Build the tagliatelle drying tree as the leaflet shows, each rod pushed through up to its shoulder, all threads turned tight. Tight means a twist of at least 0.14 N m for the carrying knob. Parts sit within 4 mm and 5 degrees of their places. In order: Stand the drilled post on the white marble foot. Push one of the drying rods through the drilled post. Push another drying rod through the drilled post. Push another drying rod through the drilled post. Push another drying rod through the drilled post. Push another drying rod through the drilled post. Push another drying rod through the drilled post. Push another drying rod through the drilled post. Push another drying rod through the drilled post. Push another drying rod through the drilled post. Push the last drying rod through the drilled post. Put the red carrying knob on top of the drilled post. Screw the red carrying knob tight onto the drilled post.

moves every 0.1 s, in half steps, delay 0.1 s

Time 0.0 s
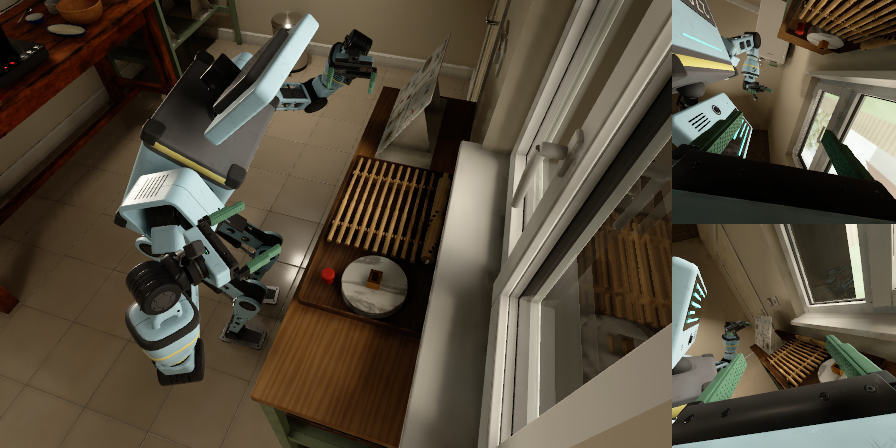C551 R466659377575508566564519425110e415731337 L511673512485508401599504485110e479730588

hold
R500496500 L500496500
R498488501e491486498 L500486500e497484505
R498474501e485474498 L498474501e494468508
R498464501499500498500e485462498 L498464501e494458508
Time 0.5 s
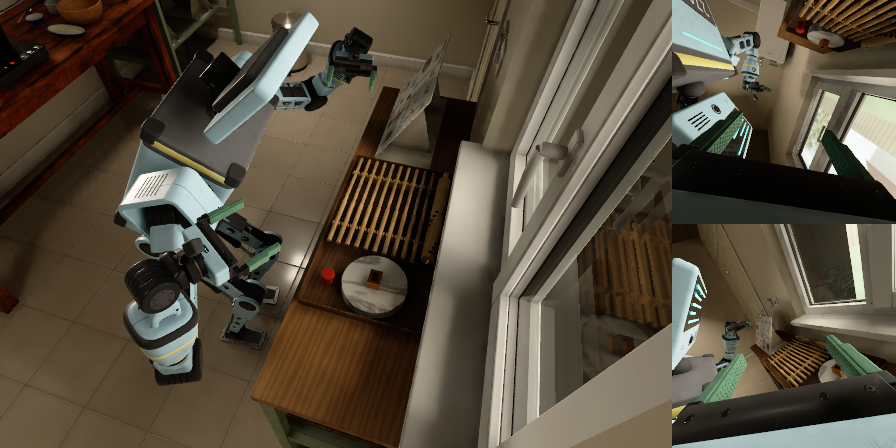C551 R466657377575508566564519426110e414729337 L511670512485508401599504485110e479729589

R498456501e486454496 L498456501499500498500e498452507
R500448500e486448494 L500448500e501448504
R500448500e488448495 L500448500e499448502
R498458501e492456500 L500456500e495452504
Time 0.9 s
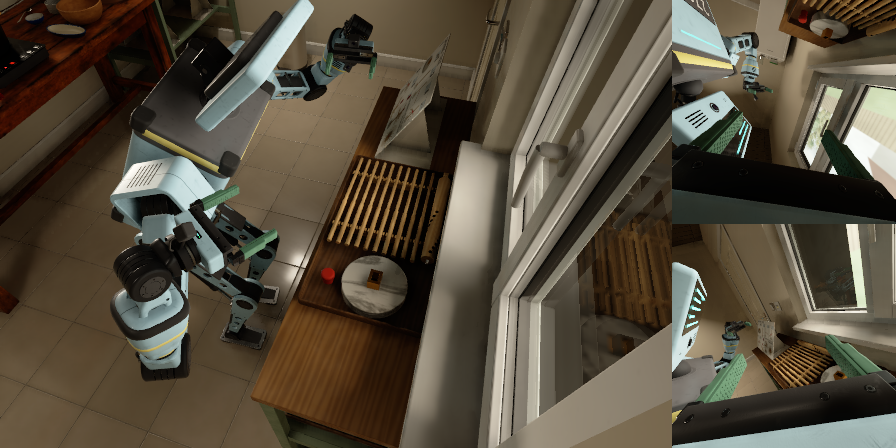C551 R466646377575507566564518426110e411719336 L511660512485507401599503485110e479718590

R498460501e494460502 L500458500e494456502
R500458500e494458502 L498458501e496456501
R499454498499500498500e492456500 L498456501e494454502
R498458499e493460504 L498460501e492456500
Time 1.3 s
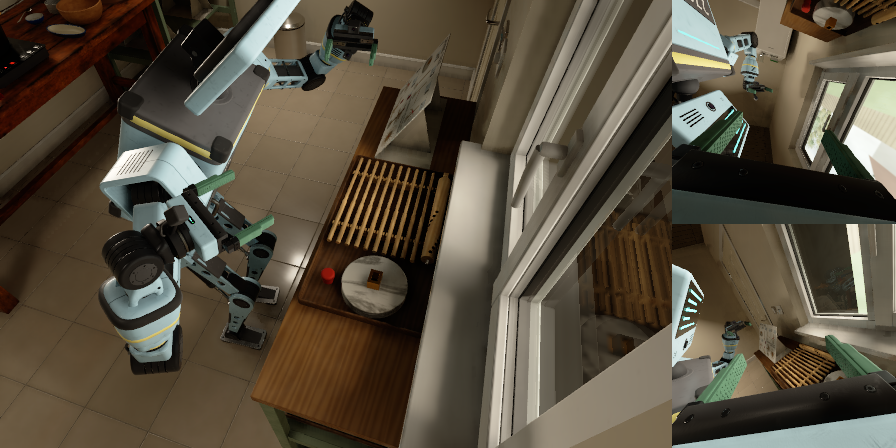C551 R465637377575507566564518426110e409709336 L510650512485507401599503485110e478708590

R498458501e493458504 L500456500499500498500e492452500
R498458501e493456504 L500456500e492450500
R498456501e493456504 L500456500e492450500
R500458500e492458507 L498460501e489454499
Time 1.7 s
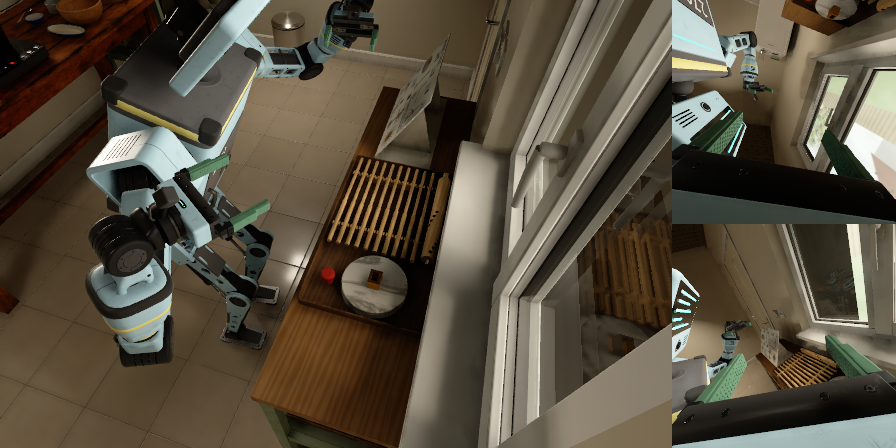C551 R465627377575507566565517426110e407699336 L510640512484507401599502485110e477697591

R500458500e490458507 L498460501e487452500
R500460500e485458506 L500460500e487450500
R502464499e483458507 L502464499e487452498
R504472499e484466511 L504474499501500502500e482456497
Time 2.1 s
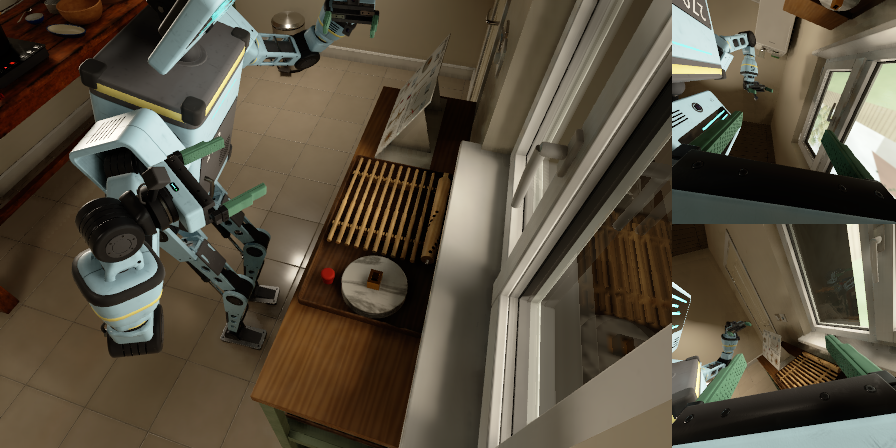C551 R465618377575507566565517426110e405690337 L510631512484507401599502484110e474686590

R506484498501502502500e483476513 L506486500e480466497
R508498498501500504500e485488506 L506500500501500504500e487482500
L504506499
R502502499
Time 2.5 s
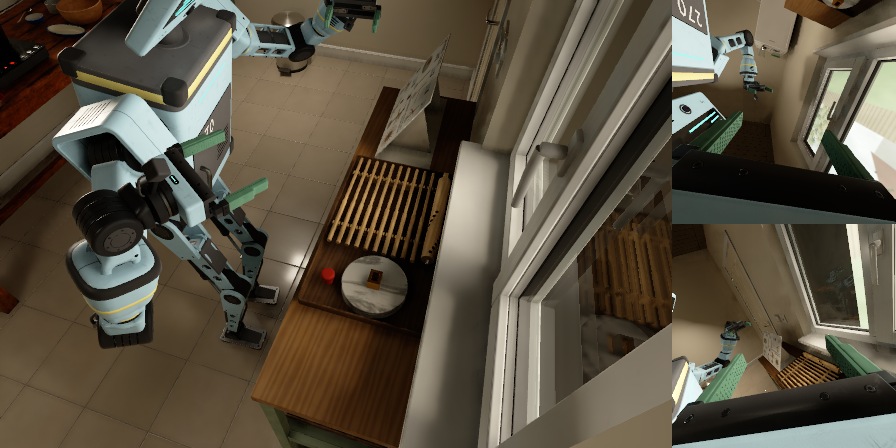C551 R466616377574508567564519426110e402684340 L511629512484507402599505484110e470679590

hold
hold
hold
L500498500 B500498500
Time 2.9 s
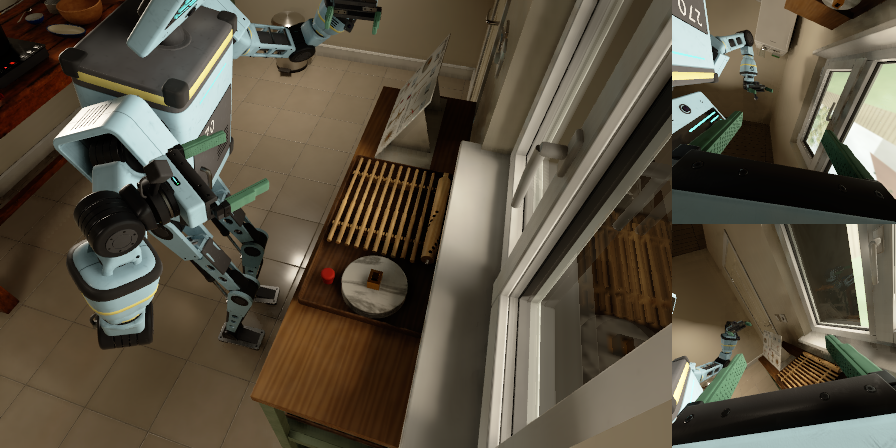C551 R466616377574508566564519426110e402684340 L511629512484507402599504484110e471680590

B500495499
R499498498 B500491498
B499486498
B499482497
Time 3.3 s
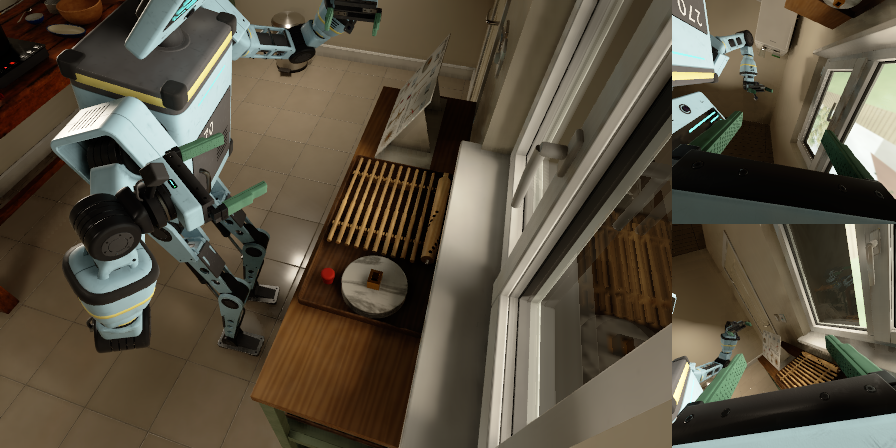C551 R465616374575508566564519426110e401684337 L511629509484507402599504484110e471680588

B499479496
B499475496
B498472496
B498469495
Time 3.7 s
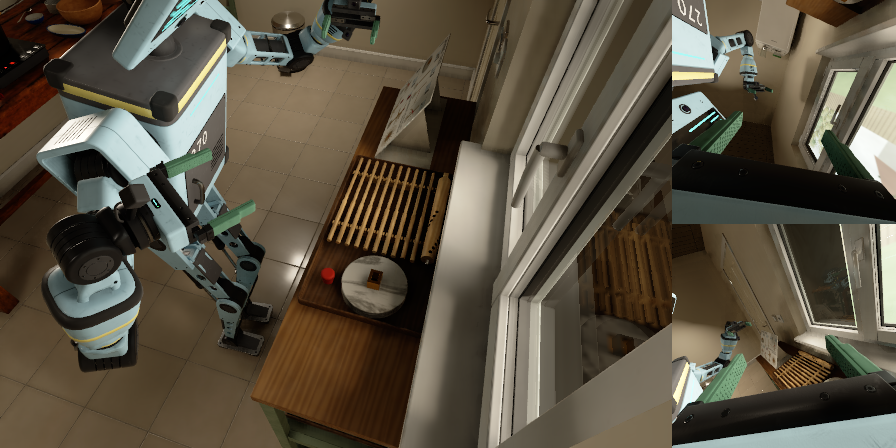C551 R462616364575508565563519425110e397684329 L509629498483507402598504483110e470680578

B498467494
B498466494
B498465494
B498463493
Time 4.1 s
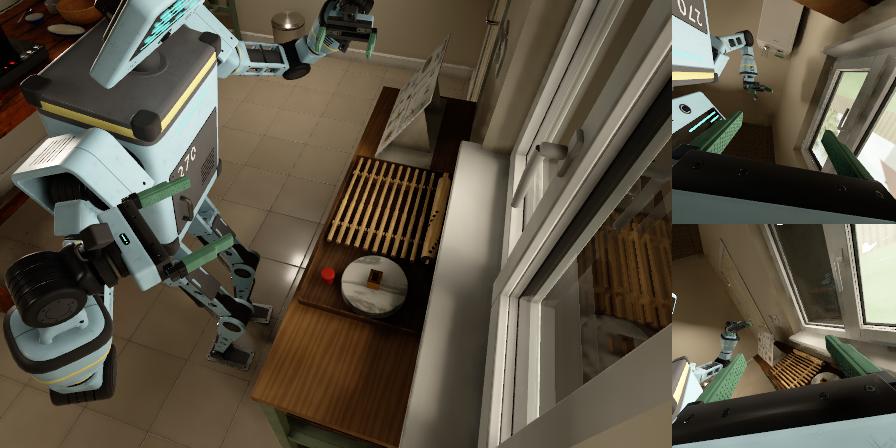C551 R456616348576508564562519424110e391684315 L505629481481507402598504481110e468680563

B498462493
B498462494
B499463494
B499465494
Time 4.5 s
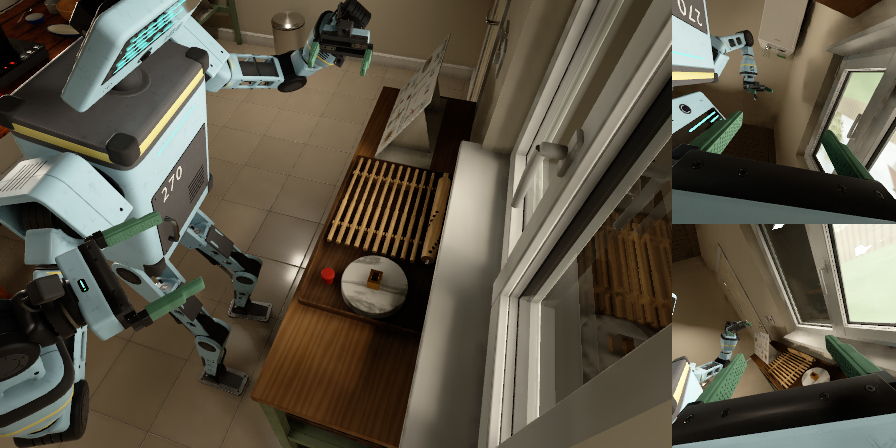C551 R449616331578508562560519423110e384684299 L501629463479507403598504479110e465680545

B498466494
B498467494
B498469495
B498472495
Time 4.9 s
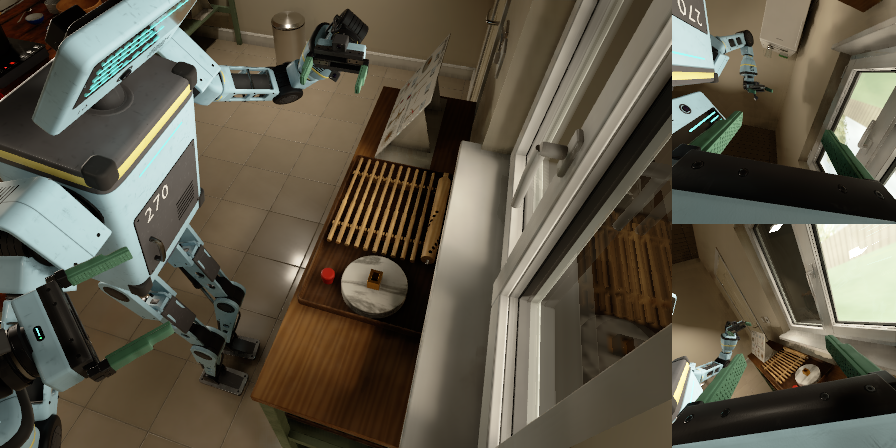C551 R443616315579508561559519421110e377684284 L498629447477507403597504477110e463680529

B499476496
B499480497
B499483497
B499486497
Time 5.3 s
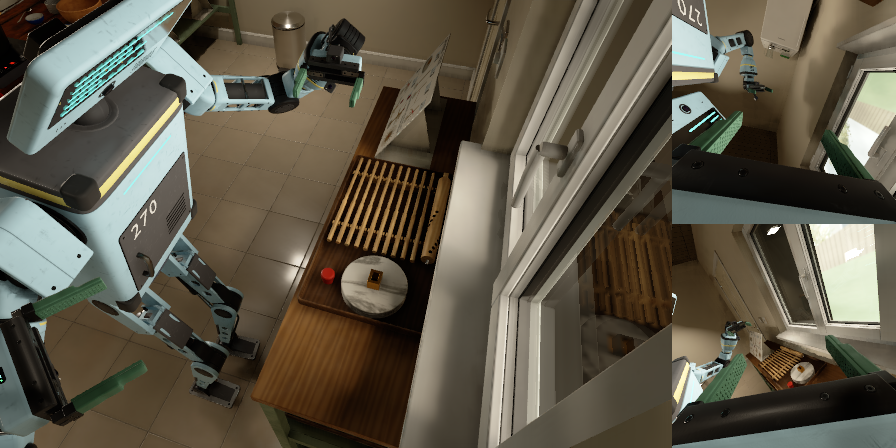C551 R439616305580508560558519421110e372684274 L495629436476507403597504476110e461680518

B500490498
B500495499
hold
hold
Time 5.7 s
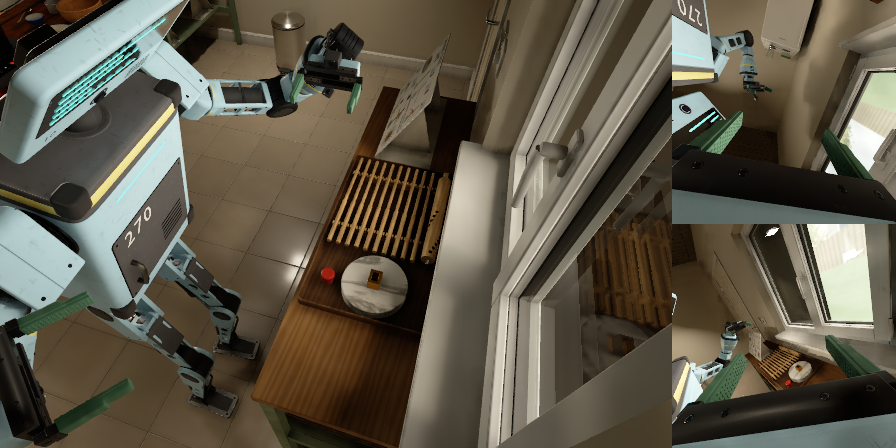C551 R437616301580508560558519420110e370684270 L494629431476507403597504476110e460680513

hold
hold
hold
E507498
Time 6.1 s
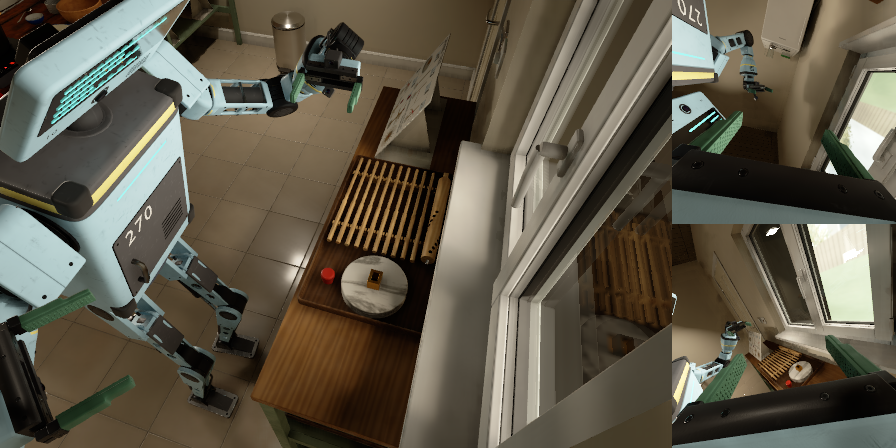C551 R437616301580508560558519420110e370684270 L494629432476507403597504476110e460680513

E529493
E559485
E580480
E580480
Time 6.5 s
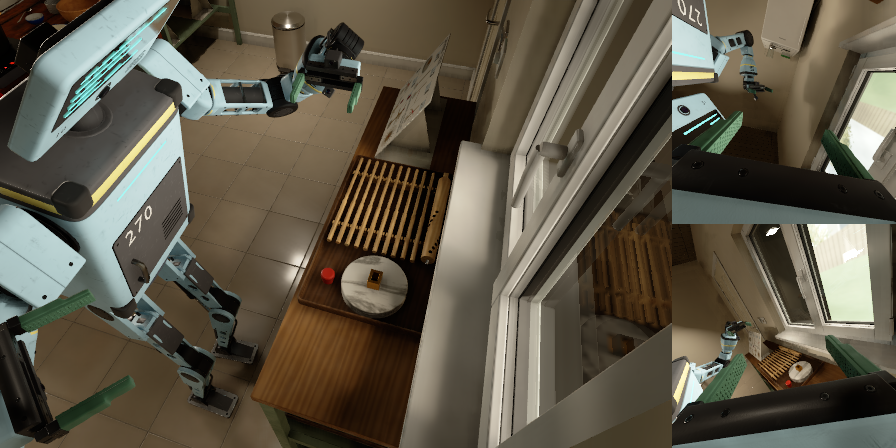C551 R437615301580508560558519420110e370684270 L494629432476507403597504476110e460680513

E557486
hold
hold
hold
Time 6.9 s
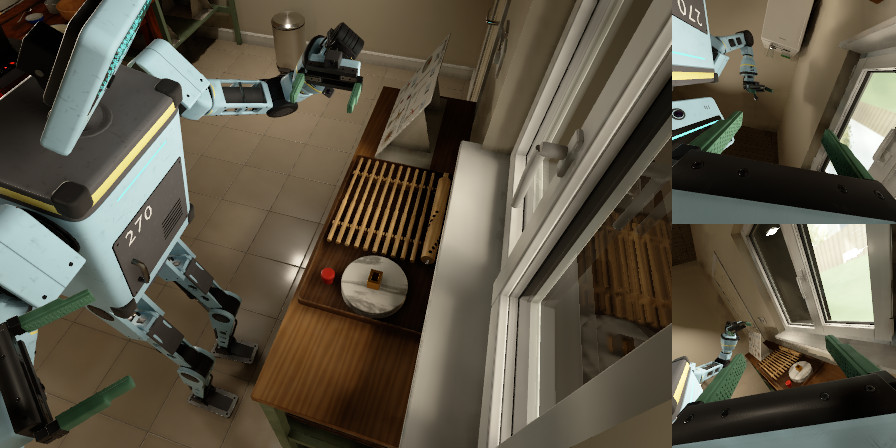C551 R437615301580508560558519420110e370684270 L494629432476507403597504476110e460680513

hold
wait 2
R506506502504500506500 L504500500500500508460
R512516504508502512500 L508498498500498520460
R528538509513504522500 L516496496497496534460
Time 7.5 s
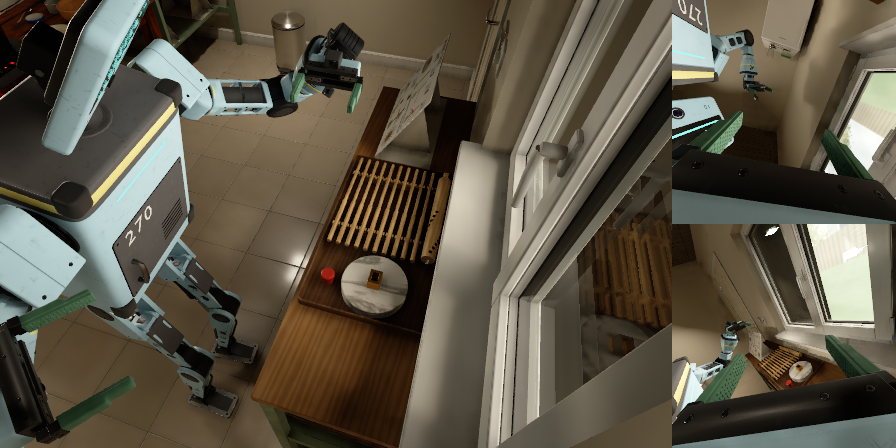C551 R438616302580508560557521421110e369684270 L494629432475507403597507476106e460680513

R544562513515504534500 L524496495495496548460
R552580517515502540500 L530496493495494556464
R552590521515502542500 L534496495493492560500
R548596521515502544500 L538496497491492560500
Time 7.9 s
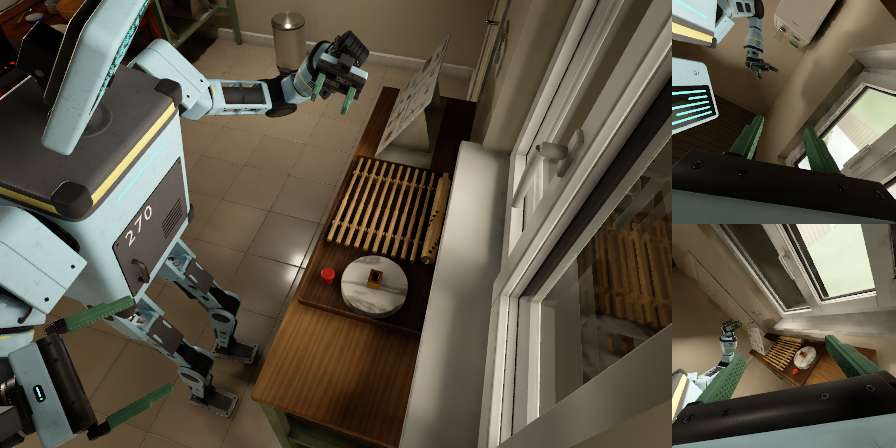C551 R446628304578521559548541423110e366684270 L499628431478496402590538478049e460680513

R541598523515502542500 L542498497491492560500
R537602523515500540500 L546500499491492558500
R535604523519500538500e500514508 L548502501489490558500
R532608521521504534500e500530516 L552506503487490560500
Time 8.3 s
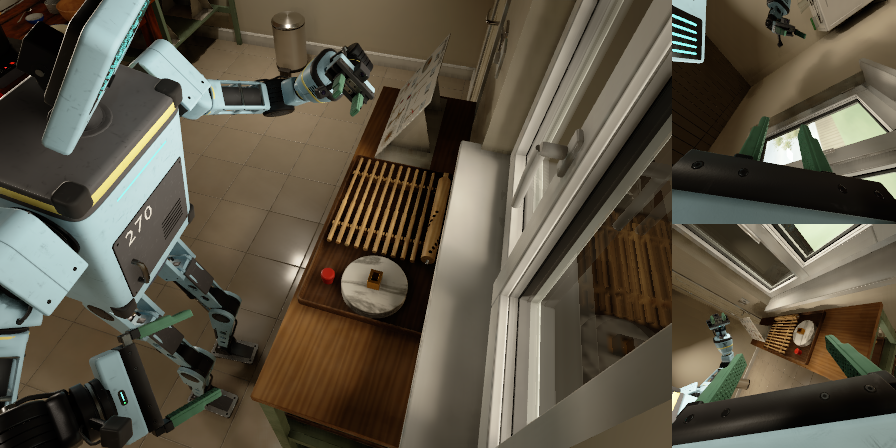C551 R455650310569537562531563429110e363683270 L508628430489482402566572479041e458681514

R525610523523506531500 L554508505487490558500
R521612522525508527500 L558514507487488558500
R518610520527512523500 L558514511485488558500
R512610518528516521500 L560522513483488558500
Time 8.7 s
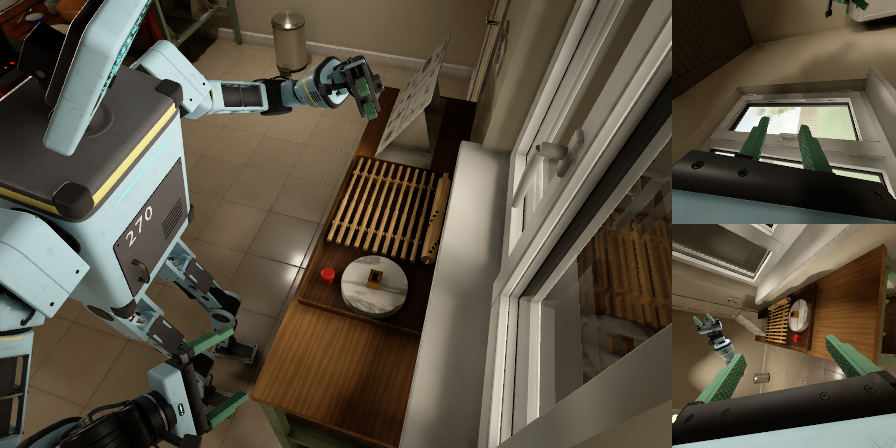C551 R461675315561541567511580441110e362692274 L520629431508471405530592475041e456682516

R508612516526516521500 L562526515483486558500
R504610514524516519500 L562530519483486556500
R500606512524516521500e471542549 L562534521481486554500
R494592508522512520500 L562540521481484554500
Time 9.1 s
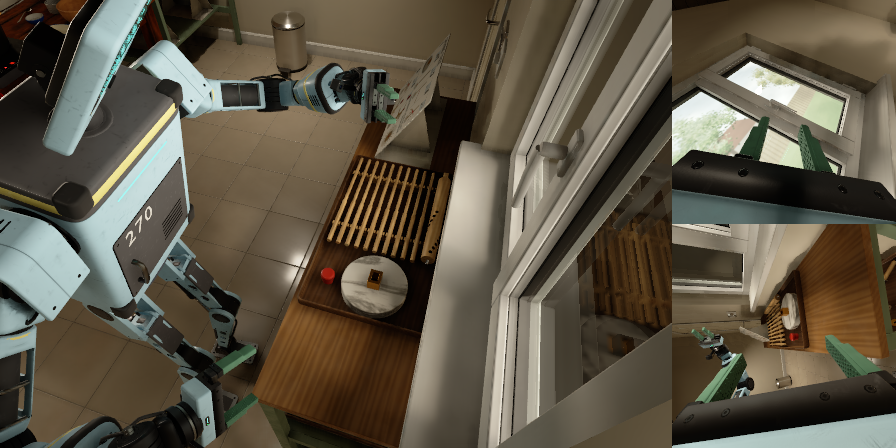C551 R463699319563537568491590458110e355702284 L533635434530468410491593463041e454681519

R492570506516508518500 L559542523481484554500
R494546504510506514500 L557548527479484554500
R498524502508504510500 L557552529477484553500
R500510500 L555556531477482553500
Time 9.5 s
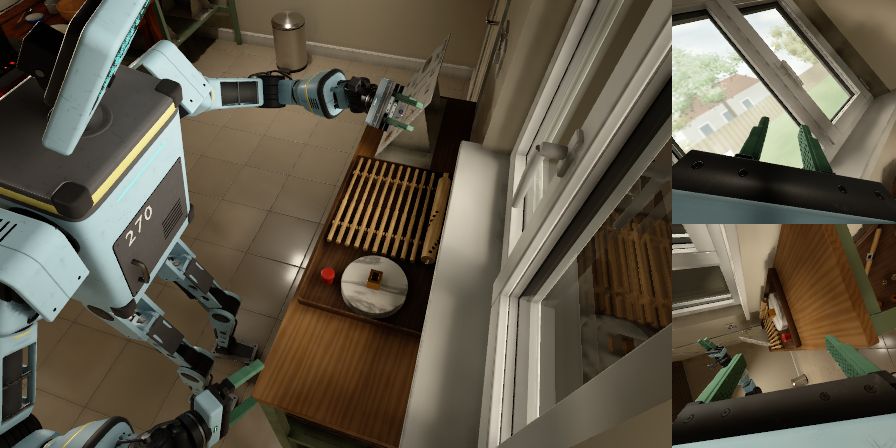C551 R461715320563537568476593471110e352707290 L546644439553472420461575447041e453679521

R500502500 L553558531477480551500
L549564531477480551500
L543568531475480549500
L541570535475478549500
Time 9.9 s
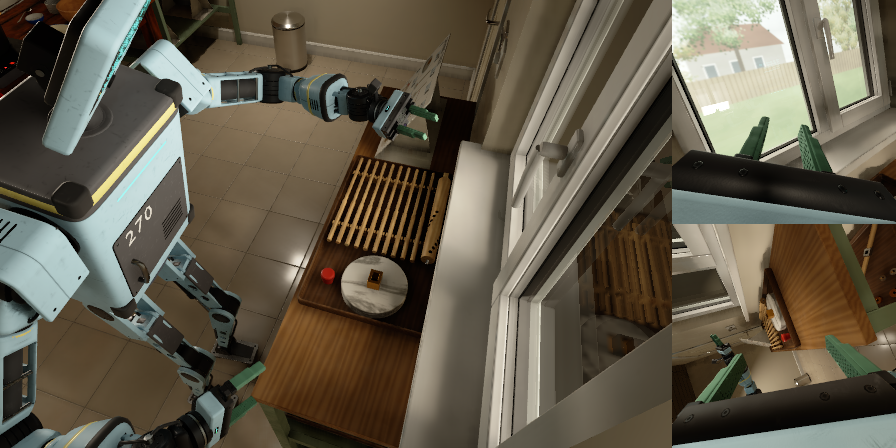C551 R461716320563537568474593473110e352707291 L558657446572483433445545430041e453675523

L537572533475478549500
L531572533475476547500
L529576533473476547500
L523576531473476545500
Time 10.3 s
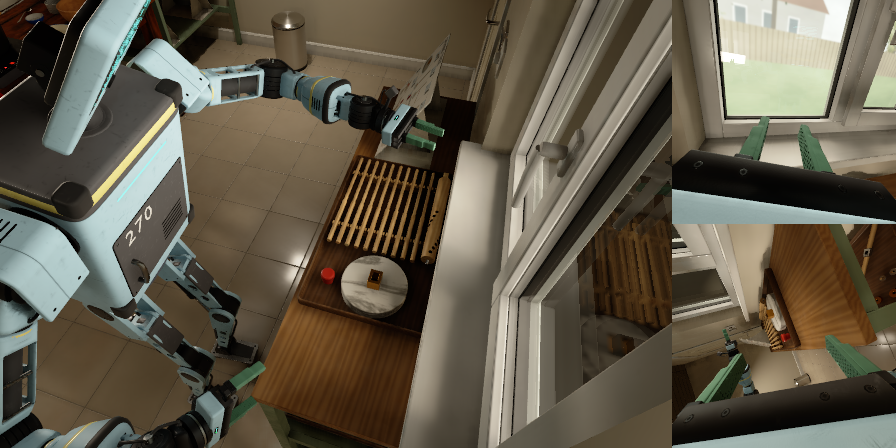C551 R461716320563538568474593473110e351707291 L566673453586501448448508415041e455671524

L519576528473474545500
L515578524473472545500e514492488
L511576522471470543500e516496486
L508574520471470541500
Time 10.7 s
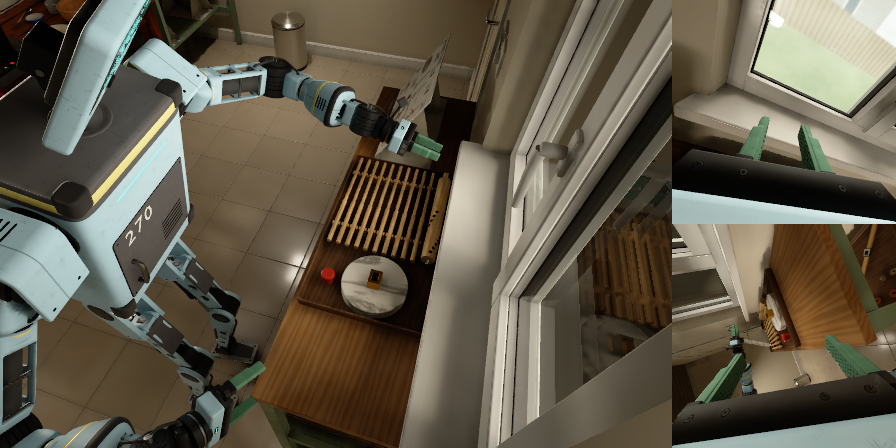C551 R461716320563538568474593473110e352707291 L571690460590523463469474408041e457669522

L504578516471470543500
L502572512471468541500
L498570508471466541500
L496566502469466541500
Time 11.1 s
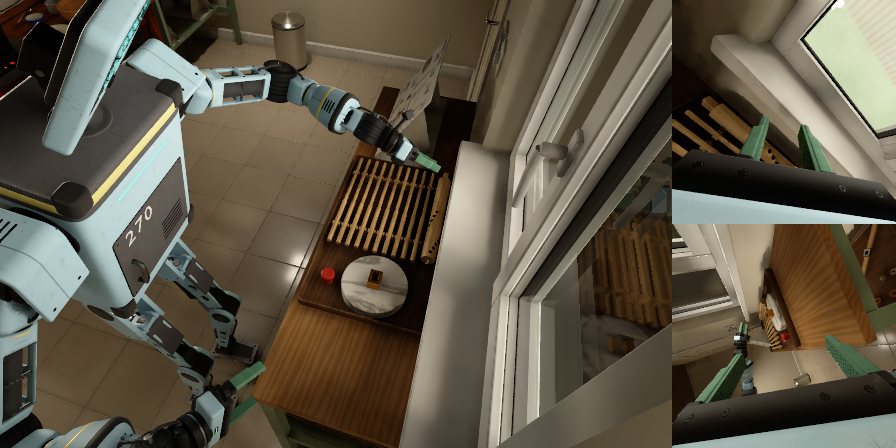C551 R461716320563538568474593473110e351707291 L572706463586545476503449414041e461671518

L494562496469464539500
L494558490471462537500
L494552484471462535500
L495546474469462535500e525510453
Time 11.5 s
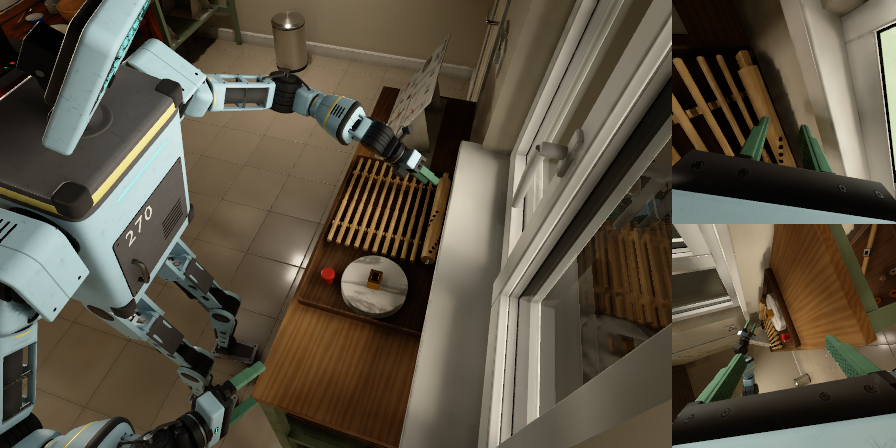C551 R461716320563538568474593473110e351707291 L571720463575565486541438434041e465675511

L497538468471462533500
L501528466475466527500
L501524468480472522500
L505514478486480512500
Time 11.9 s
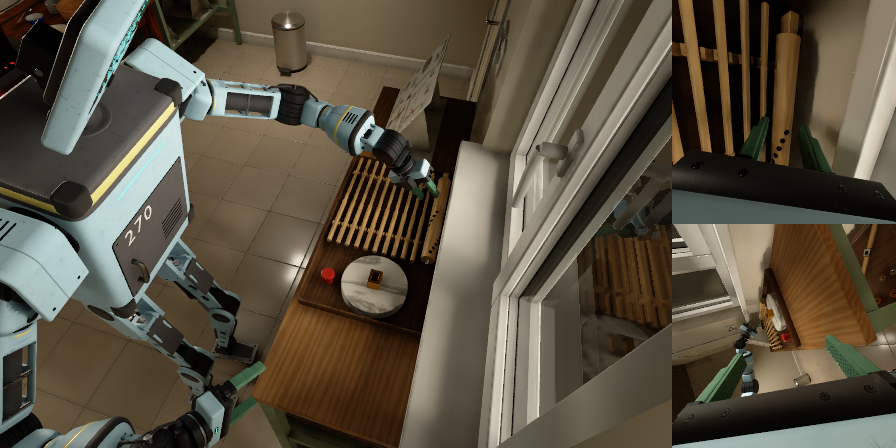C551 R461716320563538568474593473110e352707291 L571729456560579489572441463041e470678500

L506510486492490506500
L504506494498496502500
hold
L500500500500500500500
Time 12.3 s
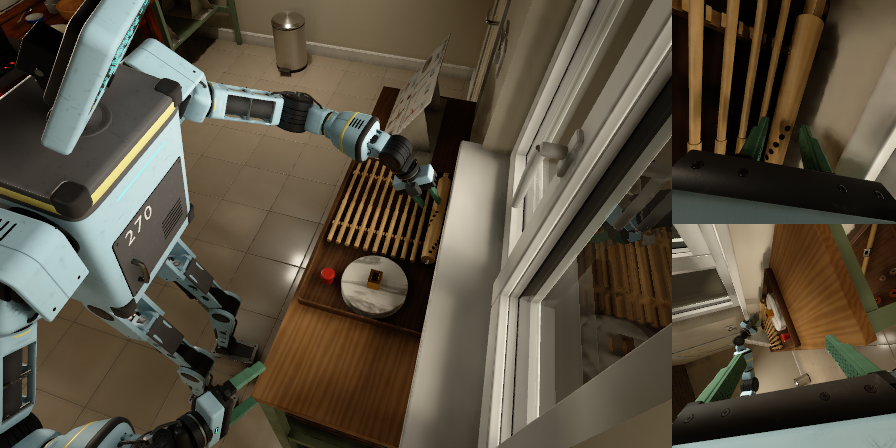C551 R461716320563538568474593473110e351707291 L572731453556582489578443475041e472679494

hold
hold
L506506498502502504500
L512512498504502508500
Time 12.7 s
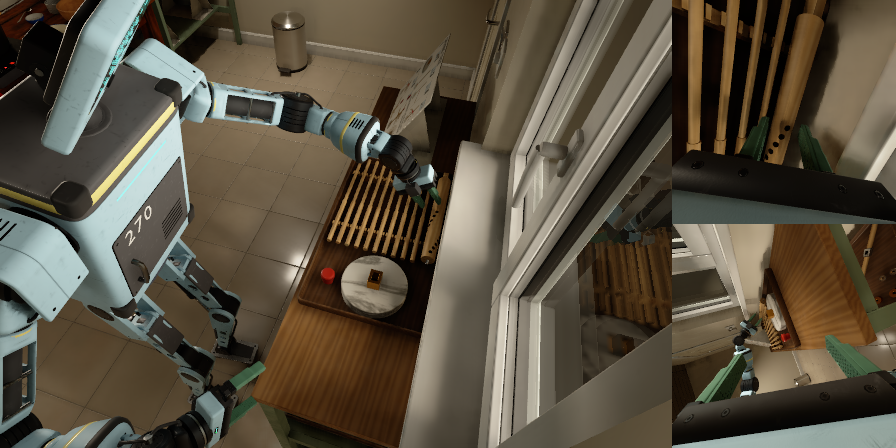C551 R461716320563538568474593473110e351707291 L572732453556582489579443475041e473679494

L516516494504500508500
L516522494502500506500
L516526494
L518526498
